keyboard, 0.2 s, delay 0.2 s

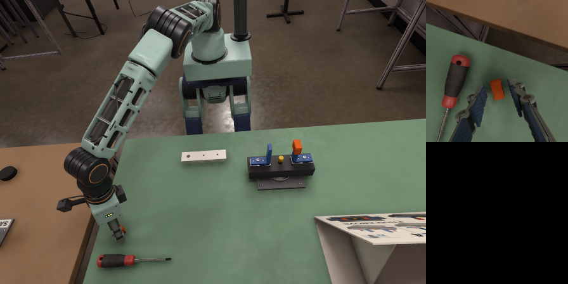R -352 667 246, -17 98 -12, -56 0 83, 42. Base. Camera 705, -8 77 63, 99 10 0

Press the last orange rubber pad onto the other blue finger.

> d1 x40
